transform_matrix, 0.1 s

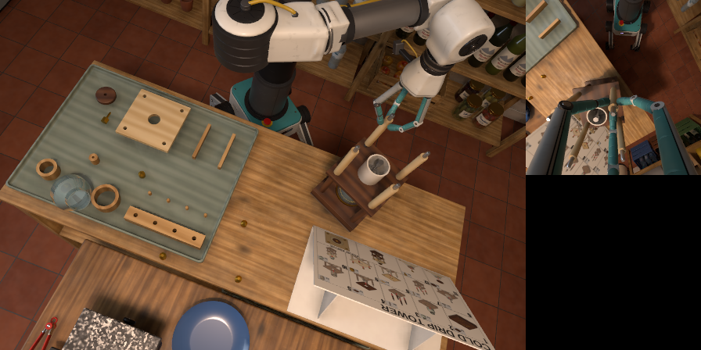R 511 -91 301, 2 0 -100, 45 89 1, 15, tips 0 -14 199, 12 7 199, -12 7 200. Base. Camera 709 -683 1037, -27 31 -91, 50 85 15
matrix: -0.893 0.449 0.021 0.511 0.449 0.894 -0.004 -0.091 -0.021 0.006 -1.000 0.301; gripper: 0.015; thumb: 0.000 -0.014 0.199; index: 0.012 0.007 0.199; middle: -0.012 0.007 0.200
base: 0.000 0.000 0.000

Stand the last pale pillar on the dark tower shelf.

matrix: -0.893 0.449 0.022 0.510 0.449 0.894 -0.004 -0.091 -0.021 0.006 -1.000 0.290; gripper: 0.001; thumb: 0.000 -0.009 0.198; index: 0.004 0.004 0.197; middle: -0.004 0.002 0.198
